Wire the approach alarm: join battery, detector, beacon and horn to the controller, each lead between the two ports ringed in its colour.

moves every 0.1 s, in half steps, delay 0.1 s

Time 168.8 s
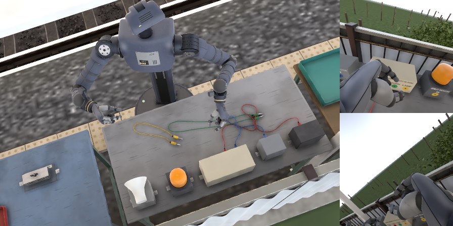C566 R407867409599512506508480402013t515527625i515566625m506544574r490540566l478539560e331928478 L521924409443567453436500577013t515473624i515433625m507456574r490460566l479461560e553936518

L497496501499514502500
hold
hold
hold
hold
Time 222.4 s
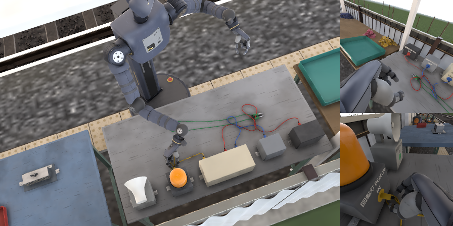C566 R465976371520575437404500470009t515530624i515565625m507543572r490541563l479539558e416943458 L570922523483567427403500523013t515473624i515433625m507456574r490460566l479461560e518934627

Rt500501500i500499500r500500502l500500501
Rr500500502
hold
R498500506
R499496510
R496484520e489496490
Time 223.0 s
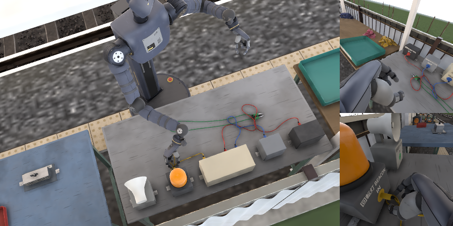C566 R465976372520575437404500470013t515527624i515566625m507544574r490541566l479539560e416943459 L570922523483567427403500523013t515473624i515433625m507456574r490460566l479461560e518934627

R491470533
R484460556500492500500
R478458579497482501500
R477464596497474501500
R477474602498468499500e410522525
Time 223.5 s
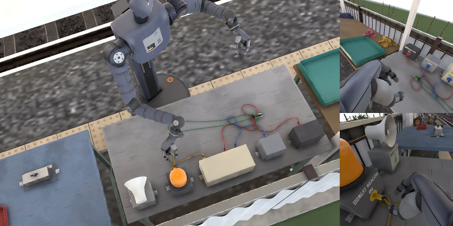C566 R462968383524575438407500465013t515527624i515566625m507544574r490541566l479539560e406948462 L570922523483567427403500523013t515473624i515433625m507456574r490460566l479461560e518934627

R478486600498464499500e403514525
R481496597498462499500e403508525
R483504591498464499500e407502527
R486510588498464499500e408494523
R488516582498464499500e409486521
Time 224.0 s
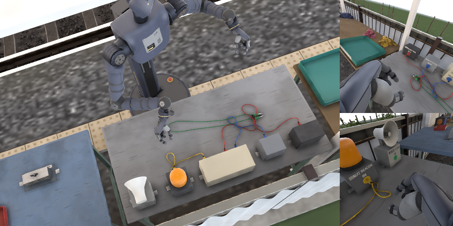C566 R457964409543574448422500437013t515527624i515566625m507544574r490541566l479539560e383952471 L570922523483567427403500523013t515473624i515433625m507456574r490460566l479461560e518934627

R491524579499462497500e410480517
R493532572499464497500e415474510
R497538560498466499500
R503542541498474499500
R507540523499484497500
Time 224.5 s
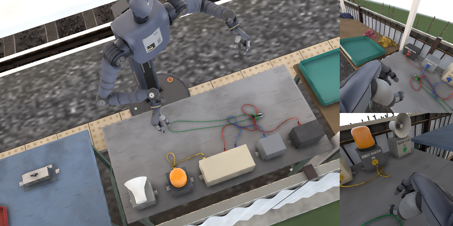C566 R455971428559572463447500415013t515527624i515566625m507544574r490541566l479539560e363948477 L570922523483567427403500523013t515473624i515433625m507456574r490460566l479461560e518934627

R507524511500492500500
R503510505
R501502503500500500500
hold
R502502501
R514510496
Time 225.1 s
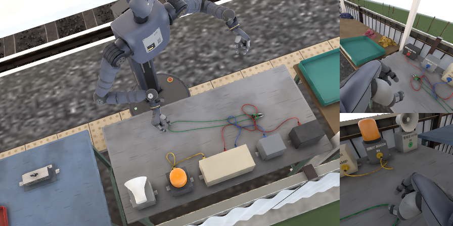C566 R457976431562572468454500411013t515527624i515566625m507544574r490541566l479539560e360947478 L570922523483567427403500523013t515473624i515433625m507456574r490460566l479461560e518934627

R526520492
R523530493
R513536498e505498491
R503534503e499496491
R501524504e496496492
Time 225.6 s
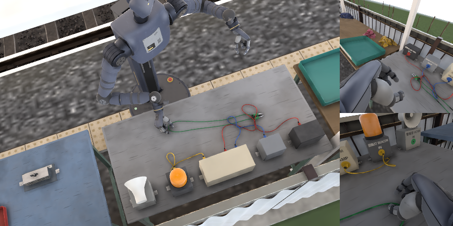C566 R461982429562572468454500411013t515527624i515566625m507544574r490541566l479539560e364950478 L570922523483567427403500523013t515473624i515433625m507456574r490460566l479461560e518934627

R499514504e496494492
hold
hold
Rt498500500 L501504504500500500500
Rt498503500i499497500
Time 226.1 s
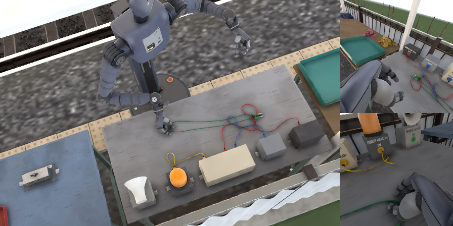C566 R461985429562571468454500411013t516527624i516566625m507544574r490541566l479539560e364950478 L570922523483567427403500523013t515473624i515433625m507456574r490460566l479461560e518934627

R501506503t499504500i500496500
R501504503i500495500
Rt499505500i500494500
Rt499504500i500495500
Rt499504500i501494500
